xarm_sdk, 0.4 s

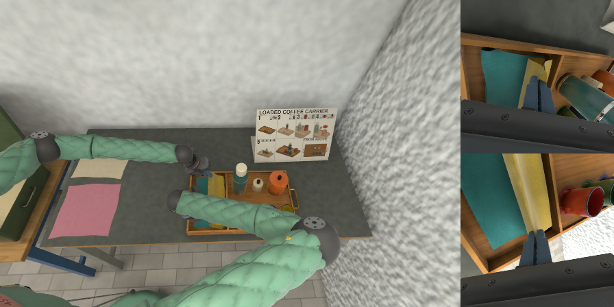R 566 -321 909, 13 -49 -86, 21 -84 51, 2. L 770 -268 910, 12 -49 -86, 21 -83 51, 2. Base. Camera 233 -463 1902, 57 10 -82, 22 -98 3
right.set_servo_cartesian([566.2, -320.7, 909.2, 149.5, -0.2, 14.4])
right.set_gripper_position(16)
left.set_servo_cartesian([770.4, -268.3, 909.7, 149.5, 0.3, 14.2])
left.set_gripper_position(16)
base.move(0.0, 0.0, 0.0)

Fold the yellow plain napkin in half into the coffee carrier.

right.set_servo_cartesian([560.0, -295.3, 890.4, 145.1, -0.1, 14.5])
right.set_gripper_position(20)
left.set_servo_cartesian([763.4, -243.6, 889.5, 144.9, 0.1, 14.2])
